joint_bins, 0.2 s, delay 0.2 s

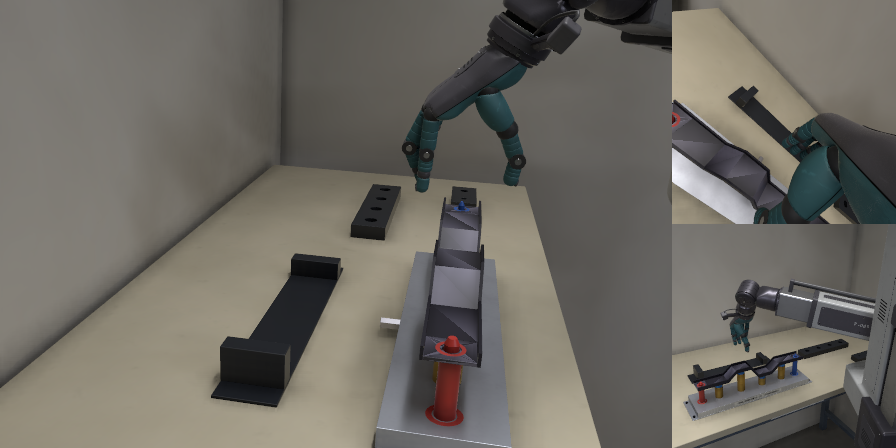R joints -74 98 82 -24 -84 47, 276 561 1038, -11 -16 -98, 90 40 -17, 78, tips 15 0 122, 21 94 122, 4 94 123, -13 94 119, -28 94 102. Torso joints 673. Base. Camera -15 1224 1214, 54 -78 -32, -81 -58 4

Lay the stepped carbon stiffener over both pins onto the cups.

128 128 128 128 128 128 215 128 128 128 128 128 128 128 128 128 128 128 128 128 128 128 128 128 128 128
